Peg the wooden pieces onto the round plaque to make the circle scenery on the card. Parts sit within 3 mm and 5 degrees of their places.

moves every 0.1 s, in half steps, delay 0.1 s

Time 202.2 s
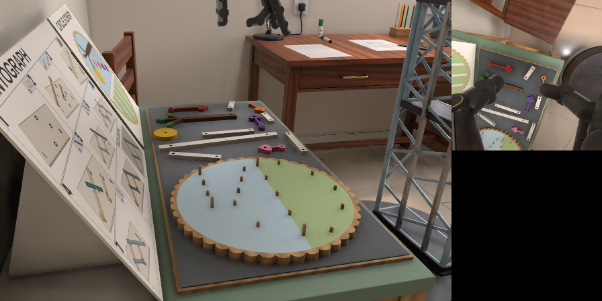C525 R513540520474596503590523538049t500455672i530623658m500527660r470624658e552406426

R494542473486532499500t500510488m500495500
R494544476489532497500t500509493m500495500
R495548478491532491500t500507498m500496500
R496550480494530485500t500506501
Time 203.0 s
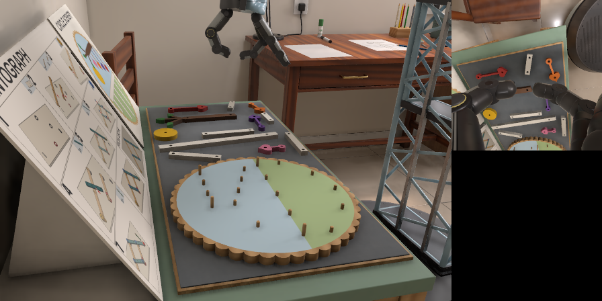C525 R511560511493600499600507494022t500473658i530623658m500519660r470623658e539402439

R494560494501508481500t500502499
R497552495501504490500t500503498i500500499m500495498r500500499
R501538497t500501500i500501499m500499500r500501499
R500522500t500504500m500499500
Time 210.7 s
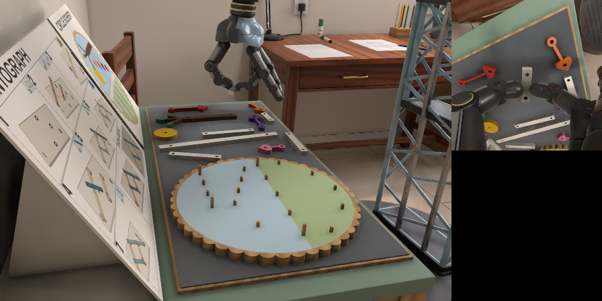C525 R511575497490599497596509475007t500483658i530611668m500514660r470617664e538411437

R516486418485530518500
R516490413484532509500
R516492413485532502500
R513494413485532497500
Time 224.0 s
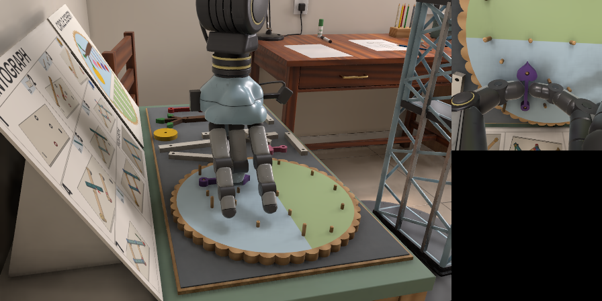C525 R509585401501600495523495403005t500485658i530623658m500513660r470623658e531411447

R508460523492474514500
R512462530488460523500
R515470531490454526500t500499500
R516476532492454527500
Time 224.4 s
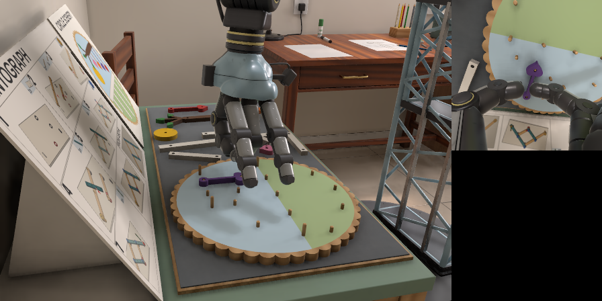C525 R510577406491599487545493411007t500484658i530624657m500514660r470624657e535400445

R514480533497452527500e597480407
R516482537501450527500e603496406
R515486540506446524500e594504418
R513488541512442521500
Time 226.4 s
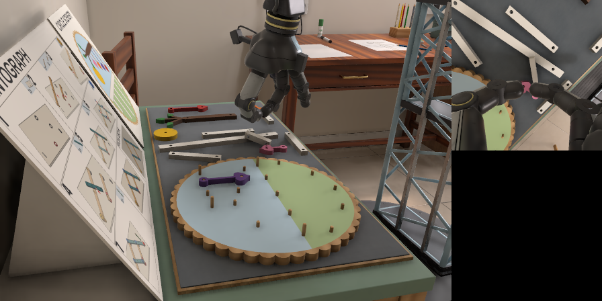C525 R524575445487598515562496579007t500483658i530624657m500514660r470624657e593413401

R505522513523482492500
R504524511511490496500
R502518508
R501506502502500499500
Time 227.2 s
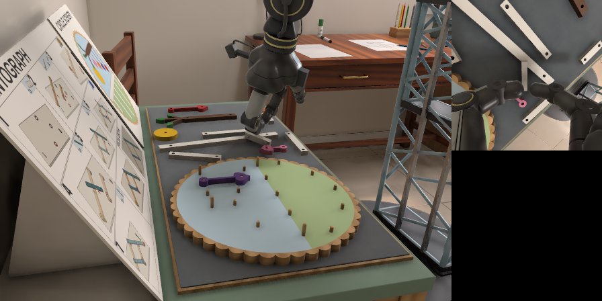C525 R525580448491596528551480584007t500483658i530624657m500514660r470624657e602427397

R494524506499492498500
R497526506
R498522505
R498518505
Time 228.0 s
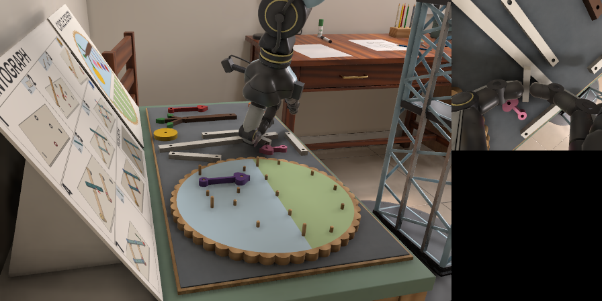C525 R524587449490596527547481586007t500483658i530624657m500514660r470624657e597431399

hold
Rt500503500m500497500
R500500500t500505500m500495500
hold
Rt500504500m500495500
Rt500500499i500499501m500497498r500499501
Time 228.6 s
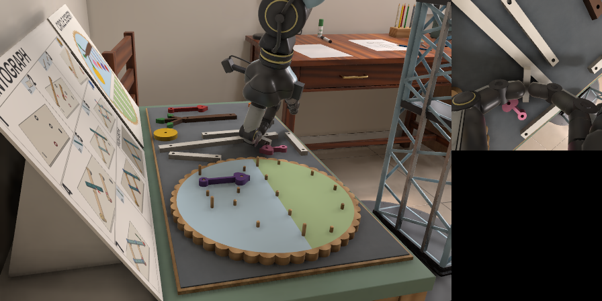C525 R524587449490596527547481586003t500486658i530624657m500512661r470624657e596431399

Rt500501498i500495504m500496497r500495504
R500500500i500494505r500494505
R500496500i500493506m500497498r500493506
R500488500i500494505r500494505
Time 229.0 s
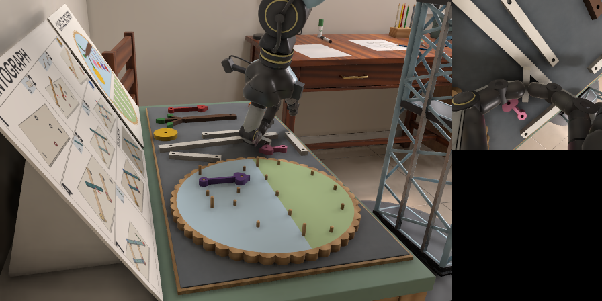C525 R524587449490596527547481586003t500485658i530621660m500511660r470621660e596431399

R502482499i500493505r500493505
R501478497i500492505r500492506
R501474497
R501478497
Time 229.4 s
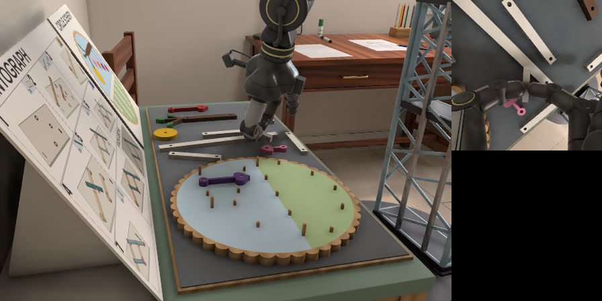C525 R524584449490596527547481586003t500485658i530613666m500511660r470613666e597428399

Ri500498502r500497501
hold
hold
R498492505
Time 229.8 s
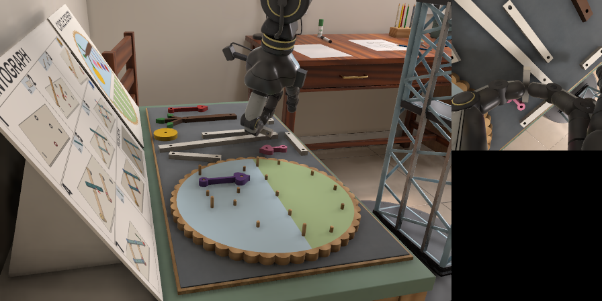C525 R525581448490596527547481586003t500485658i530609668m500511660r470608669e598426398

R497486511498502501500
R494484522493508499500
R491486533487514498500
R487490542486518496500e430472527
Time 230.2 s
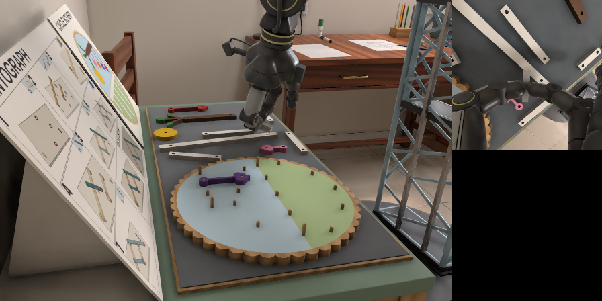C525 R524579450491596525549483585003t500485658i530609669m500511660r470608669e595423399

R488494544486520496500
R489498545487520498500
R487500546490520499500
R486504549492520498500
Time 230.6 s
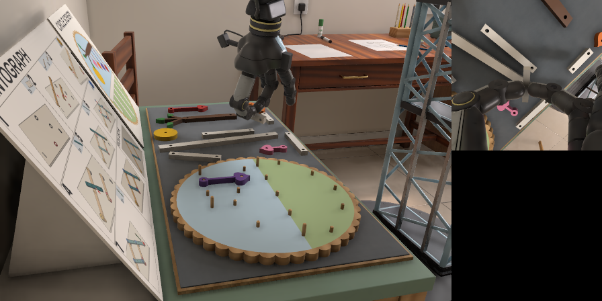C525 R521577459495599516560490579003t500485658i530609669m500511660r470608669e581417405

R487506546491520496500
R488510544488520495500
R487514542486518496500
R489522538488516495500e442520535
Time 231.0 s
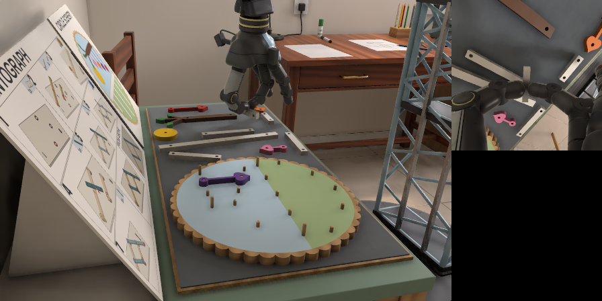C525 R518579469500600510571493570003t500485658i530609669m500511660r470608669e567418412

R491526533491514496500e452526529
R496526521494508497500
R499522510497504499500
R499518503
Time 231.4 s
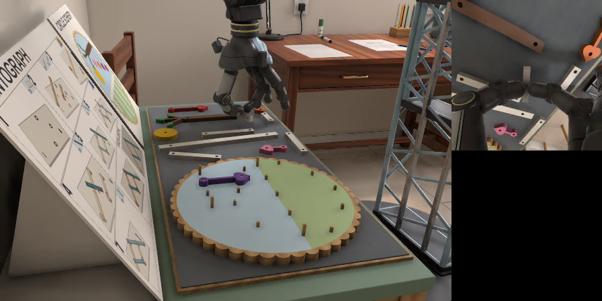C525 R517584475503600503578496563003t500485658i530609669m500511660r470608669e557422419

R500516500
R500516500
R498512501
R498506501
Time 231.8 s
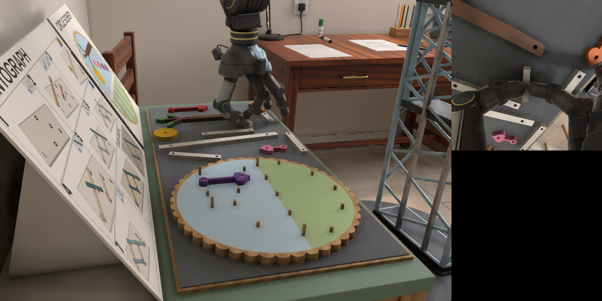C525 R517588475503600503578496562003t500485658i530609669m500511660r470608669e556426419

R500502500m500498499
R500502500t500501500m500499500
Rt500499500m500501500
hold
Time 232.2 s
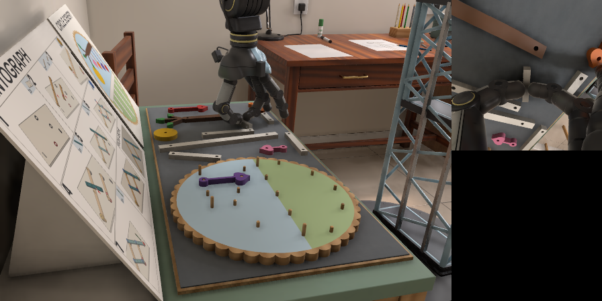C525 R516589475503600503578496562003t500485658i530609669m500512660r470608669e556426419

Rt500498500m500501500
Rt500498500m500502500
Rt500496500m500504500
Rt500493500i500505497m500507500r500505497
Rt500493500i500510493m500508500r500510494
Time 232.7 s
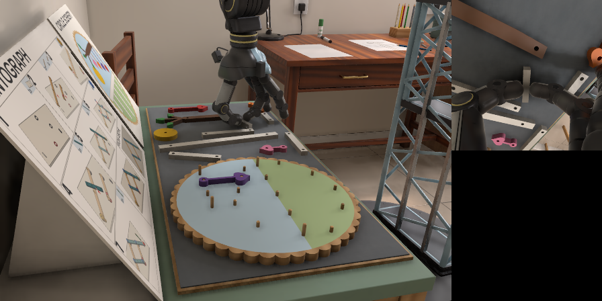C525 R516589475503600503578496562009t500482658i530609669m500514660r470608669e556427419

Ri500512491r500513491
Ri500510492r500510493
Ri500507494r500507494
Rr500504496
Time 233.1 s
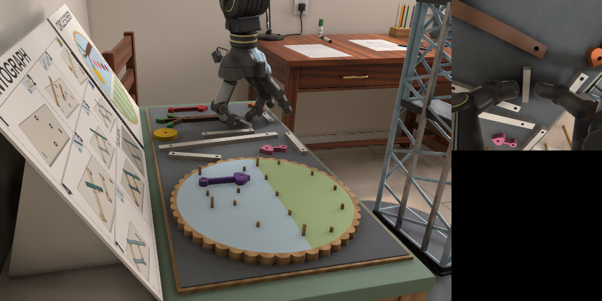C525 R516589475503600503578496562021t500477658i530621660m500521660r470621660e556427419

Ri500503498r500503498
hold
hold
R503506501
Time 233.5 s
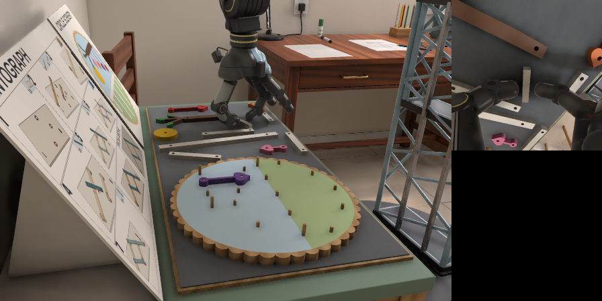C525 R516589475503600503578496562022t500476658i530624658m500521660r470625657e556427419

R503510501i500502498
R503510501
R501506502
R505504504
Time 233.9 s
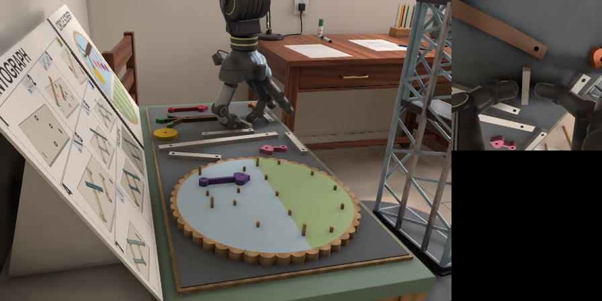C525 R517591475503600503578496562022t500476658i530623659m500521660r470625657e556428420

R506500506
R507496505
R507494505
R507494505
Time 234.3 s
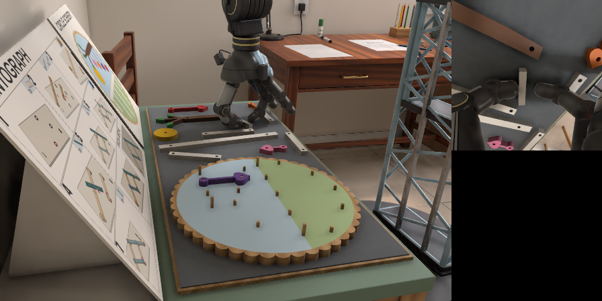C525 R518590476503600503578496562022t500476658i530623659m500521660r470625657e556428419

R507494505
R507494505
R508494507
R507494508
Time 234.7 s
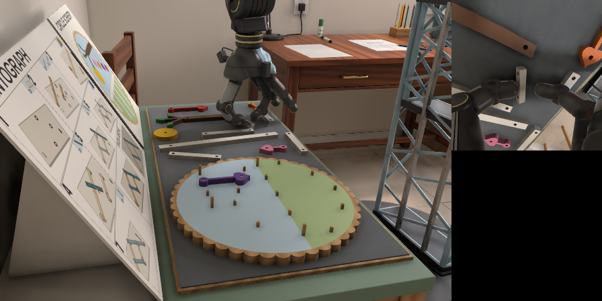C525 R520589478503600503578496562022t500476658i530623659m500521660r470625657e556427419

R506492506
R504484503
R503472501
R500464500
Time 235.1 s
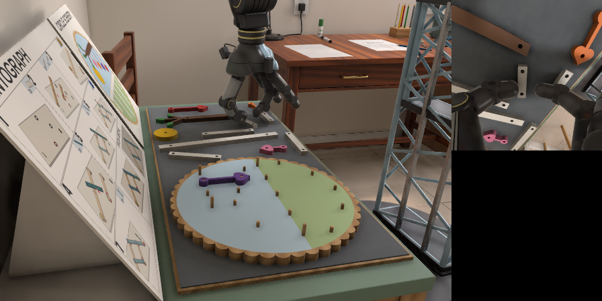C525 R521586479503600502578496562022t500476658i530623659m500521660r470625657e556426419

R497462499
R497476499
hold
R500500500
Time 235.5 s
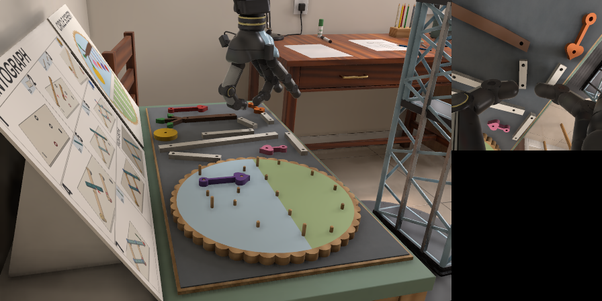C525 R520580478503600503578496562022t500476658i530623659m500521660r470625657e557419419

hold
R500502500t500502500i500502498m500498500
R497516499t500505500m500495500
R494530497501498497500t500502499i500500499m500497499r500498502
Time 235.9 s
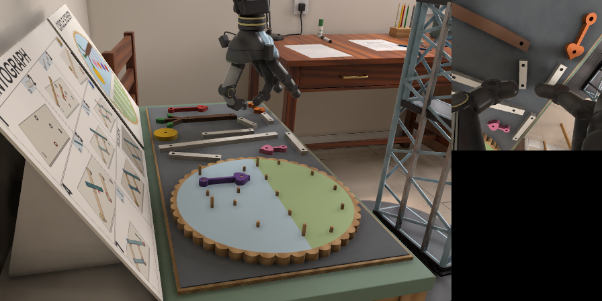C525 R520581478503600503578496562021t500477658i530623659m500521660r470625657e557419419

R495534496t500501500i500502498m500499500r500500499e499532498
R495530496t500502500m500498500
R499524498t500500499i500503497m500497499r500499501
R498518501t500501500i500504496m500499500r500503497
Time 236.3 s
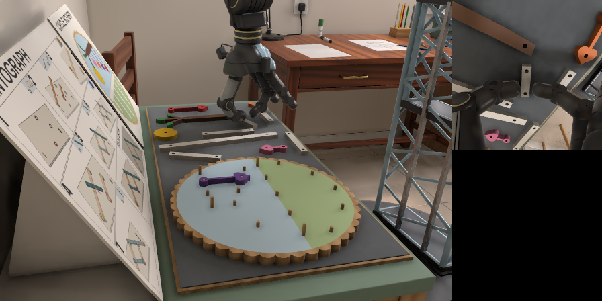C525 R519588477504600503578495563015t500479658i530621660m500518660r470621660e556425419

R499512503r500504496
R500506500t500501500i500502498m500498500r500501499
Ri500505496m500500501r500503497
Ri500504496m500499500
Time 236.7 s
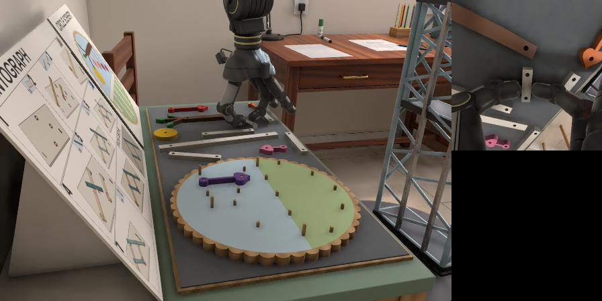C525 R519590477504600503578495563013t500480658i530619662m500516659r470620661e556428419

Rt500502499i500502498m500498499r500501499
Rt500503500i500504496m500497500r500504496
Rt500505501m500496501
Rt500504501m500496501
Rt500501500m500499500
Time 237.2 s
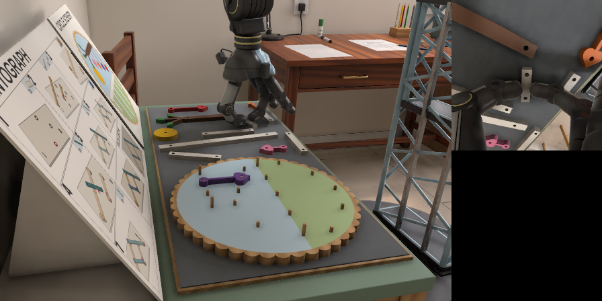C525 R519590477504600503578495563008t500482657i530619662m500514660r470620661e556428419

Ri500504497m500497498r500504497
Ri500501499r500501499
R501498502t500501499i500499501r500499501
R500492500i500497503r500497503
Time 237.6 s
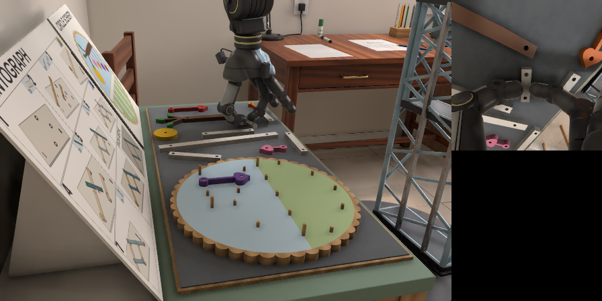C525 R519590477504600503578495563007t500483658i530621660m500513660r470621660e556428419

R500486500t500502499i500495504r500495504
R500480500i500497502m500497499r500497502
R500476500
R500474500i500497502r500497502
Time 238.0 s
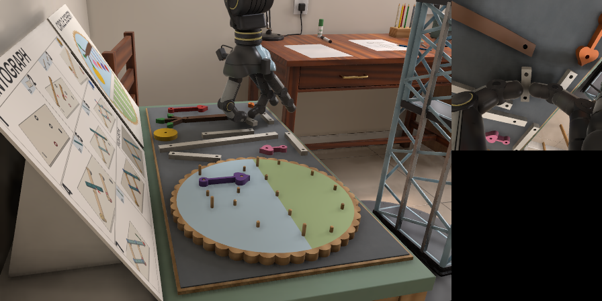C525 R519587478504600503578495563007t500483658i530617664m500513660r470617664e556425419

R500484500i500495503r500495503
R500494500
Ri500496503r500496503
hold
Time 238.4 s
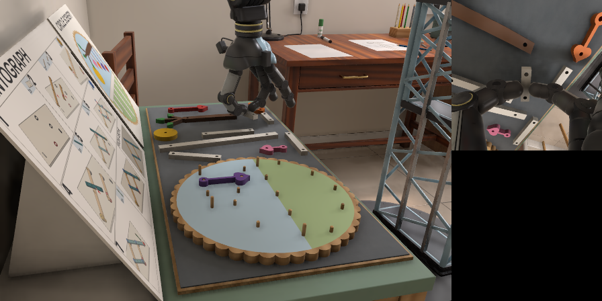C525 R519584477504600503577495563007t500483658i530612667m500513660r470612667e557422419

R500498500
R501486497
R501472490497498504500
R506462474494488515500e539474476
R510462460489476525500e570490454
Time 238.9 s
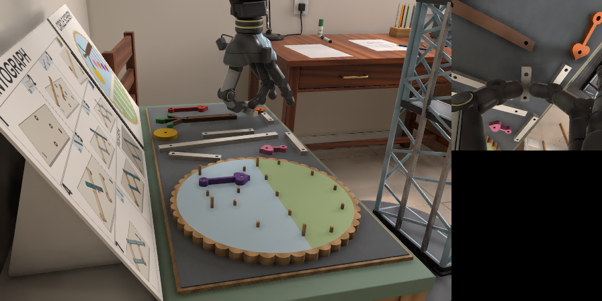C525 R519581477503600502577496564007t500483658i530611668m500513660r470611668e558419418

R512468448488468532500e597512439
R509474442488466532500e607532438
R508480436492464527500e609534444
R508484432496460521500e602526453
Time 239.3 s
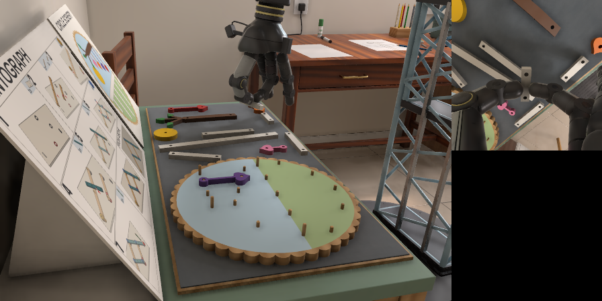C525 R521574466484598493561516577007t500483658i530611668m500513660r470611668e576420407

R509490426500458512500e588522465
R508492424502458508500e577514473
R509496422504458507500
R507500423506458506500
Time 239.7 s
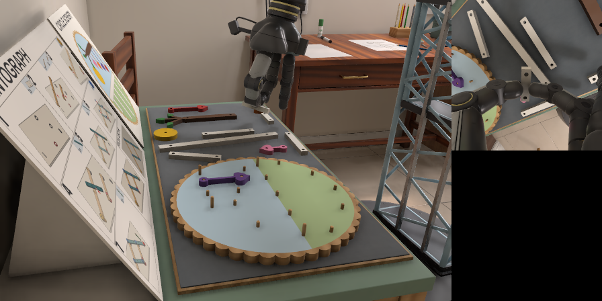C525 R523571451477596486533521592007t500483658i530611668m500513660r470611668e595424399

R508504424508458502500
R509508426511460499500
R507512430516462491500e527496494
R502514435523466483500
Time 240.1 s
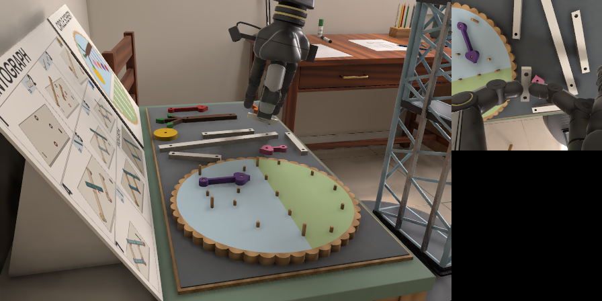C525 R525572434480597485503516599007t500483658i530611668m500513660r470611668e607425396

R500518443527470478500
R500522450527474478500
R501526465519482485500
R502526478510492492500
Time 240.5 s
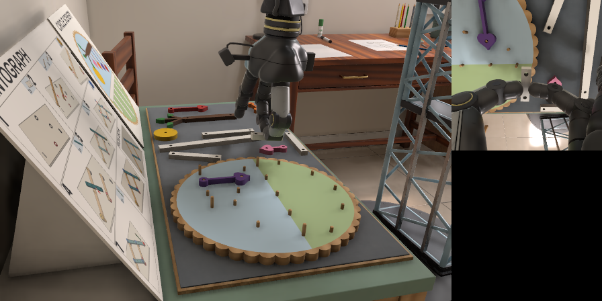C525 R526576422496600500481499598007t500483658i530611668m500512660r470611668e606424397

R501518493
hold
hold
hold
